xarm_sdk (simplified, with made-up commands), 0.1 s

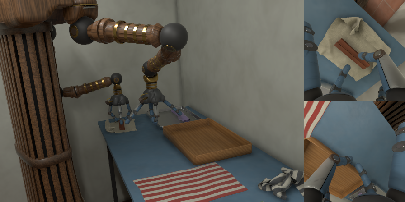R 390 -310 189, 0 0 -100, 42 91 0, 17, tips 0 -18 179, 146 0 157, 0 18 179, -146 0 157. L 511 220 59, 0 1 -100, -85 52 0, 43, tips 0 31 179, 145 0 158, 0 -32 178, -146 0 158. Base. Camera -579 -1548 725, 59 76 -26, 77 -63 -8
right.set_servo_cartesian([390.0, -310.4, 189.3, 179.8, 0.0, 155.4])
right.set_gripper_position(75)
right.move_thumb(0.0, -18.5, 178.9)
right.move_index(146.4, 0.1, 157.2)
right.move_middle(-0.1, 18.4, 179.3)
right.move_ring(-146.1, 0.0, 157.3)
left.set_servo_cartesian([510.6, 219.9, 59.1, 179.9, 0.3, -121.4])
left.set_gripper_position(188)
left.move_thumb(0.0, 31.2, 178.6)
left.move_index(145.2, -0.2, 158.4)
left.move_middle(0.2, -31.7, 178.4)
left.move_ring(-146.1, -0.3, 157.6)
base.move(0.0, 0.0, 0.0)

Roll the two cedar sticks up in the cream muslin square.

right.set_servo_cartesian([392.9, -301.4, 187.5, 179.8, 0.0, 155.4])
right.set_gripper_position(105)
right.move_thumb(0.0, -23.5, 178.9)
right.move_index(146.4, 0.1, 157.4)
right.move_middle(-0.1, 23.4, 179.3)
right.move_ring(-146.8, 0.0, 157.4)
left.set_servo_cartesian([512.4, 221.0, 59.7, 179.8, 0.3, -122.9])
left.set_gripper_position(185)
left.move_thumb(0.0, 31.6, 178.7)
left.move_index(146.0, -0.2, 158.0)
left.move_middle(0.2, -31.4, 178.5)
left.move_ring(-146.0, -0.4, 157.8)
base.move(0.0, 0.2, 0.0)
